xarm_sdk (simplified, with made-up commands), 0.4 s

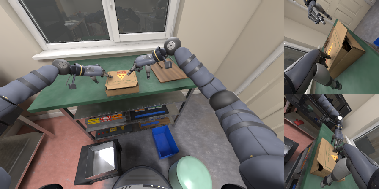R 582 21 133, 16 26 -95, -1 96 26, 71, tips 15 -12 123, 15 104 124, 6 44 74, -10 40 66, -21 39 59. L 640 250 65, 48 -14 -86, -21 94 -27, 61, tips 15 6 125, 15 -98 126, 6 -44 74, -10 -40 66, -22 -39 60. Base. Head 0 46. Camera 131 0 444, 70 0 -72, 0 -100 0
right.set_servo_cartesian([582.0, 21.0, 133.3, 164.6, 8.8, 178.0])
right.set_gripper_position(630)
right.move_thumb(15.2, -12.2, 123.0)
right.move_index(15.3, 103.7, 124.4)
right.move_middle(6.5, 44.1, 74.0)
right.move_ring(-9.7, 40.2, 65.9)
right.move_little(-21.4, 39.4, 59.1)
left.set_servo_cartesian([639.9, 250.3, 64.7, -162.9, 25.4, -160.2])
left.set_gripper_position(542)
left.move_thumb(14.8, 5.6, 124.7)
left.move_index(15.1, -97.8, 126.1)
left.move_middle(6.4, -43.6, 74.0)
left.move_ring(-9.9, -40.3, 65.9)
left.move_little(-21.6, -39.0, 59.8)
base.move(0.0, 0.0, 0.0)
head.move(0.0, 45.8)

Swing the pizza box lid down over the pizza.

right.set_servo_cartesian([572.2, 56.2, 131.1, 157.5, -6.2, 182.1])
right.set_gripper_position(629)
right.move_thumb(15.8, -12.0, 123.2)
right.move_index(15.3, 105.4, 124.2)
right.move_middle(6.5, 44.1, 73.9)
right.move_ring(-9.7, 40.2, 66.0)
right.move_little(-20.6, 39.5, 59.2)
left.set_servo_cartesian([637.0, 257.2, 69.1, -168.8, 25.1, -163.6])
left.set_gripper_position(522)
left.move_thumb(15.3, 5.4, 123.9)
left.move_index(15.7, -98.3, 125.4)
left.move_middle(6.3, -43.7, 74.0)
left.move_ring(-9.9, -40.4, 66.1)
left.move_little(-21.4, -39.0, 59.9)
